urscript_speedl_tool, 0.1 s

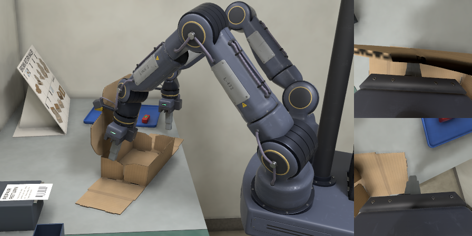R -9 595 1457, 0 100 0, 33 0 94, 0. L -170 553 1106, -27 96 9, 32 0 95, 0. Base. Camera 632, 1 36 93, 100 -4 0

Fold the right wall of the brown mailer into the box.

speedl(in_tool([-0.001, -0.007, 0.080, 0.00, 0.00, 0.00]), a=5) # right
rq_move(255) # right
speedl(in_tool([0.000, 0.000, 0.000, 0.00, 0.00, 0.00]), a=5) # left
rq_move(254) # left
set_base([0.000, 0.000, 0.00])
